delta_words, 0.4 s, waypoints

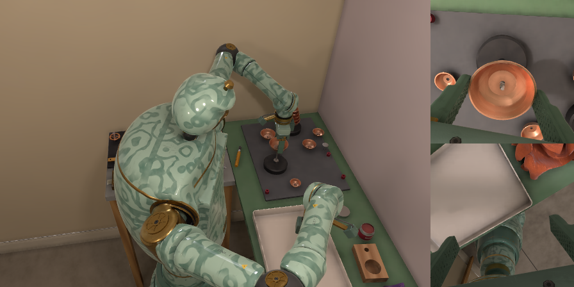R 254 905 531, 0 100 0, -19 0 -98, 110. L 256 1023 1066, 1 100 1, 1 -1 100, 75. Base. Camera 1168, 0 69 72, 100 0 0

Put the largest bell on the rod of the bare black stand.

R right 0 L down 54 tipaway 0 close 6 B500500500
